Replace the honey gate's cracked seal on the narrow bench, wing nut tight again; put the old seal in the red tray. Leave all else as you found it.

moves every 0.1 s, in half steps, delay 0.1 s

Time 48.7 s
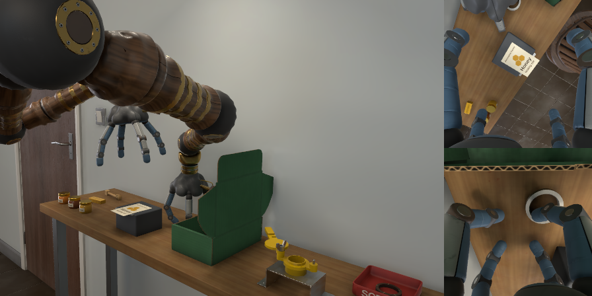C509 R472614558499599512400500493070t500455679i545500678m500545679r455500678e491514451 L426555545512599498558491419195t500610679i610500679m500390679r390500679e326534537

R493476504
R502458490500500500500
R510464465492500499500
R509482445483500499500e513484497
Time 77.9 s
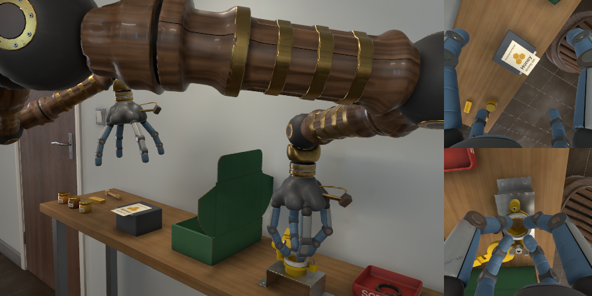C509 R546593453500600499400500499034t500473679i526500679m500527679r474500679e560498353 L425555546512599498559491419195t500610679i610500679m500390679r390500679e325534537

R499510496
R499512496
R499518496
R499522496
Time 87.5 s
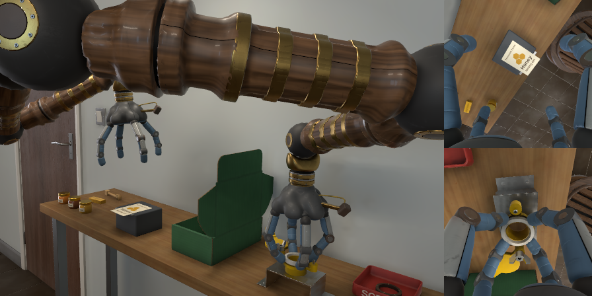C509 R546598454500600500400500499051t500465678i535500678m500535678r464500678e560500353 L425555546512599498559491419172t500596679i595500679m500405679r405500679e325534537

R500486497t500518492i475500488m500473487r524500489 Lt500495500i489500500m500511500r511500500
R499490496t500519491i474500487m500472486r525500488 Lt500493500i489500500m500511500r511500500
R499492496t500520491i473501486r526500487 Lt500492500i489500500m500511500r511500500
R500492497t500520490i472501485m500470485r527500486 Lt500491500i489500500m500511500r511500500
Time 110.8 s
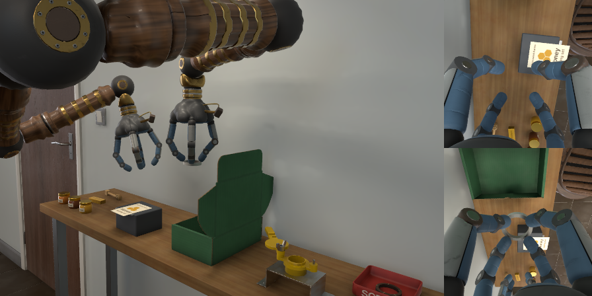C509 R480546524500600500400500494039t500470677i531500677m500528676r470500677e526465429 L429566566525596489514485402069t500544679i544500678m500456678r456500679e327544532

R575422455i469500481m500471483r531500481e535460449
R577432445t500521488i468500480m500470482r532500480e539468443
R578446434497502500500t500522488i467500480m500469481r533500480e540474437
R576460422t500522487i466500478m500469480r534500478e544476425
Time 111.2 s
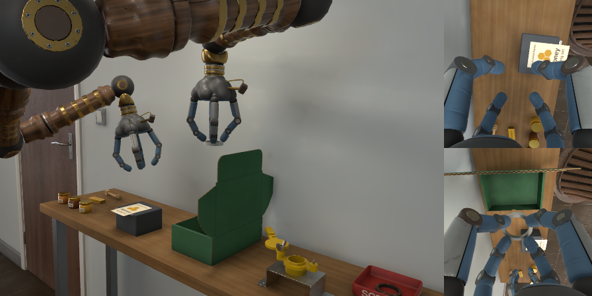C509 R497532512500600500400500495039t500470677i531500677m500528676r470500677e535456414 L429566566525596489514485402069t500544679i544500678m500456678r456500679e327544532

R574474414500502500500t500523487i465500478m500468480r535500478e546482416
R574490408t500524486i464500477m500467479r536500477e547492410
R571504405497502500500i463500476m500466478r537500476e543500411
R568516408e538506415
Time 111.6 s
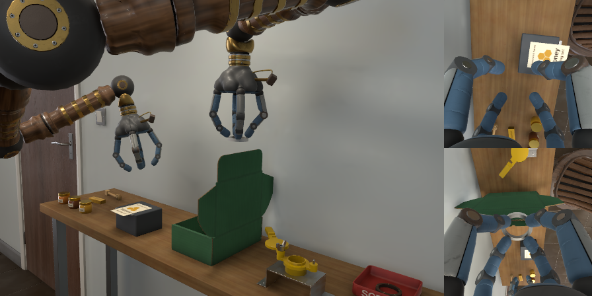C509 R514529493500600501400500496039t500470677i531500677m500528676r470500677e546453393 L429566566525596489514485402069t500544679i544500678m500456678r456500679e327544532

R565528410e535514415
R564542414498502501500e531520419
R560556417e527528424
R556566424500502500500e524536432
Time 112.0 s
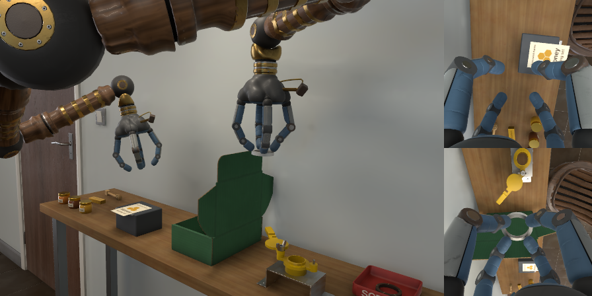C509 R529538474500600500400500498039t500470677i531500677m500528676r470500677e554457373 L429566566525596489514485402069t500544679i544500678m500456678r456500679e327544532

R552574432e521540438
R548582436499502498500e517542446
R544586441e515546453
R537590450500502500500e513552463
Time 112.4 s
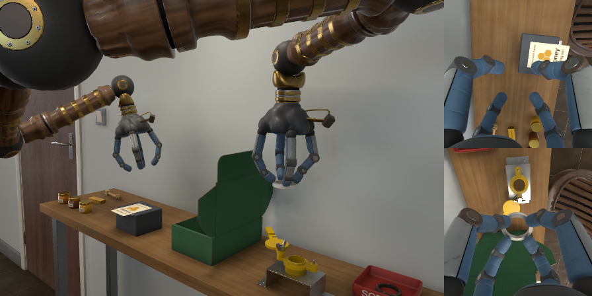C509 R540557460500600500400500499039t500470677i531500677m500528676r470500677e558466359 L429566566525596489514485402069t500544679i544500678m500456678r456500679e327544532

R530592458e511554472
R521588472e508552488
R513584481e506548498
R505582488e504548507
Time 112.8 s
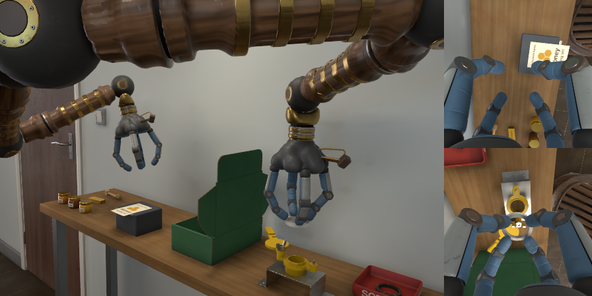C509 R545577454500600500400500499039t500470677i531500677m500528676r470500677e560477355 L429566566525596489514485402069t500544679i544500678m500456678r456500679e326544531

R502578493e502546512
R500564497
R500544497
R499520496
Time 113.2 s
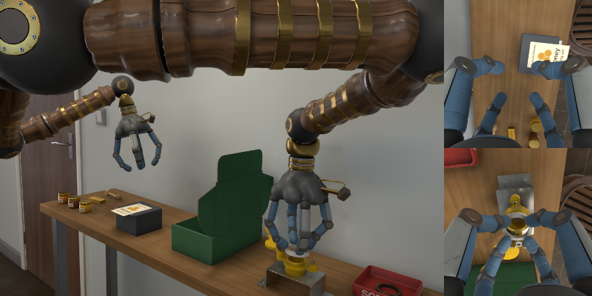C509 R546591454500600500400500499039t500470677i531500677m500528676r470500677e560486356 L429566566525596489514485402069t500544679i544500678m500456678r456500679e327544532

hold
hold
R500498497
hold
hold
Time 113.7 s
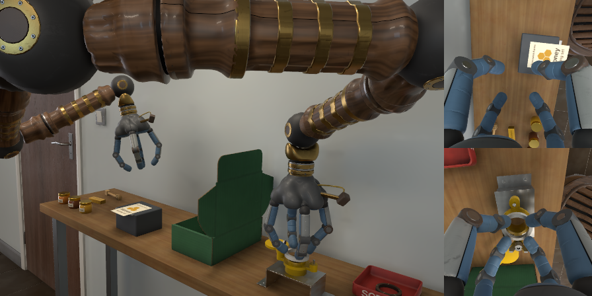C509 R546592454500600500400500499039t500470677i531500677m500528676r470500677e560486356 L429566566525596489514485402069t500544679i544500678m500456678r456500679e327544532

hold
R500500500
hold
R500498497
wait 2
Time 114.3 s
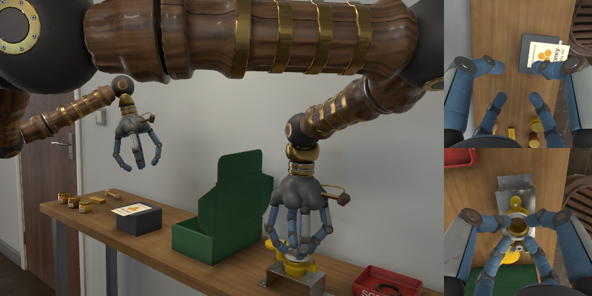C509 R546592454500600500400500499039t500470677i531500677m500528676r470500677e560486356 L429566566525596489514485402069t500544679i544500678m500456678r456500679e327544532

R497502497
R497504497
R497504497
R499504496
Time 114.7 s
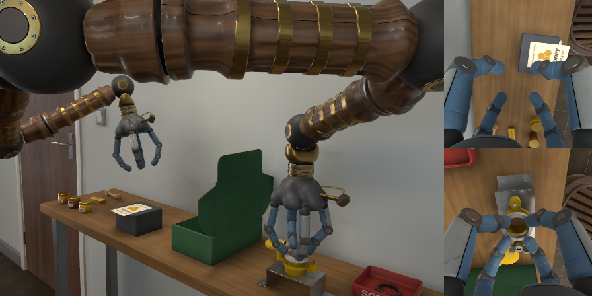C509 R546593454500600500400500499039t500470677i531500677m500528676r470500677e560487356 L429566566525596489514485402069t500544679i544500678m500456678r456500679e327544532

R500508497
R500512497
R497514497
R497516497
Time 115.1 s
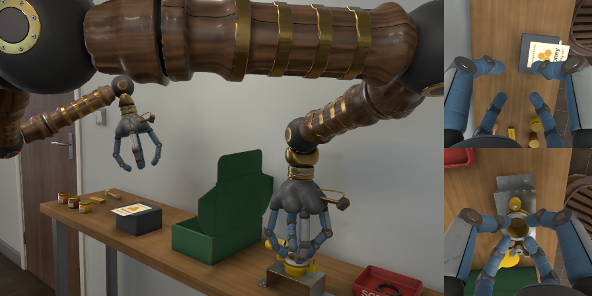C509 R546595454500600500400500500039t500470677i531500677m500528676r470499677e560488357 L429566566525596489514485402069t500544679i544500678m500456678r456500679e327544532

R499526496
R499534496
R500538497
R499536496
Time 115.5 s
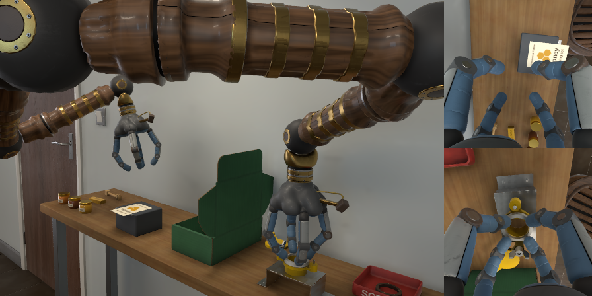C509 R546596454501600500400501500039t500470676i532499677m500529676r470499677e560490357 L428566565526596489514485402069t500544679i544500678m500456678r456500679e327544532

hold
hold
R498538494t500524486m500464477
R498542494
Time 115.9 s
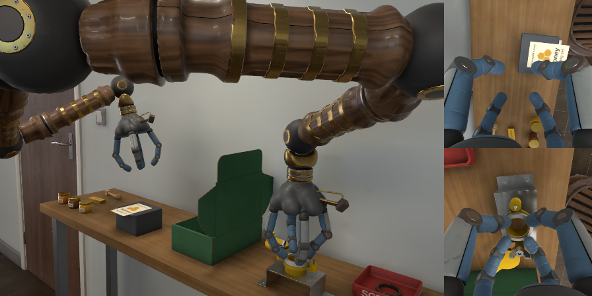C509 R546596454501600500400501500039t500470676i532499677m500529676r470499677e560490357 L428566566525596489514485402069t500544679i544500678m500456678r456500679e327544532

R498544494
R499546493
hold
hold
R498536494e500514503
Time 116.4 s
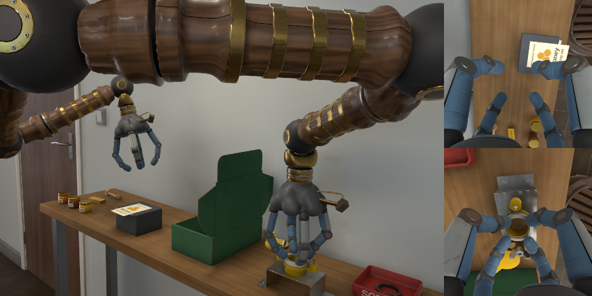C509 R546596454501600500400501499039t500470676i532499677m499529676r470498677e560490357 L428566565526596489514485402069t500544679i544500678m500456678r456500679e327544533

R498524494m500465477
R498512494t500517491i471500484m500474485r528501484
R498504494t500503498i490500496m501493496r508501496
R498502494t500492503i505500502m501508502r493501502
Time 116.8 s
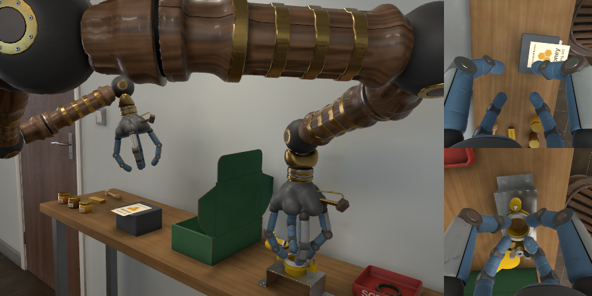C509 R546596454500600500400500500039t500471676i532500677m499529677r470499677e560489357 L429567566525596489514485402069t500544679i544500678m500456678r456500679e327544533

Rt500490503i507500502m501510502r491501502
Rt500488504i509500503m501512503r489501503
Rt500491502i506500502m500506502r493500502
Rt500496500i502500500r498500500
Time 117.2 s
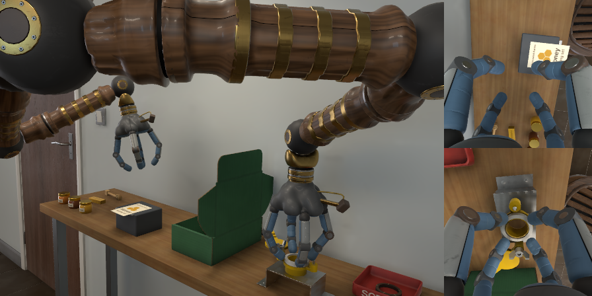C509 R546596454500600500400500500059t500460679i539500679m500539679r461500679e560489357 L429566566525596489514485402069t500544679i544500678m500456678r456500679e327544532

Rt500501500
Rt500503499i499500499
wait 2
R499472498t500501500
R498448501500498500500t500503500i498500500m500497499r502500500e500468503
